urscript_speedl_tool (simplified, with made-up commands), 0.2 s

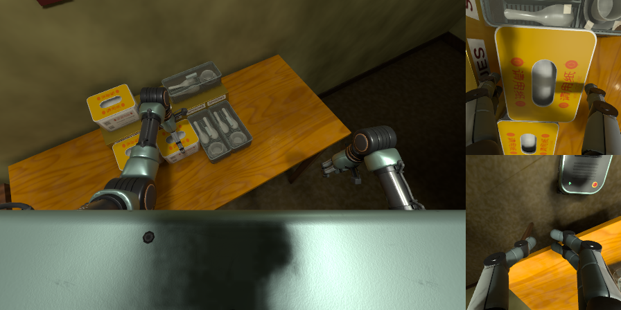R 360 689 249, -1 100 0, -99 -1 -10, 23, tips 0 -20 146, 12 19 147, -12 19 147. L -242 732 422, 0 100 0, 49 0 -87, 126, tips 0 76 145, 12 -76 146, -12 -76 146. Base. Head 0 65. Camera 834, 0 91 42, 100 0 0

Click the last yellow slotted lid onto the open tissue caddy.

right: speedl(in_tool([0.000, 0.000, 0.000, 0.00, 0.00, 0.00]), a=5)
right: rq_move(209)
right: set_thumb([0.000, 0.000, 0.000])
right: set_index([0.000, 0.000, 0.000])
right: set_middle([0.000, 0.000, 0.000])
left: speedl(in_tool([0.000, 0.000, 0.000, 0.00, 0.00, 0.00]), a=5)
left: rq_move(0)
left: set_thumb([0.000, 0.006, -0.003])
left: set_index([0.000, 0.000, 0.000])
left: set_middle([0.000, 0.000, 0.000])
set_base([0.000, 0.000, 0.00])
set_head([0.00, 0.00])
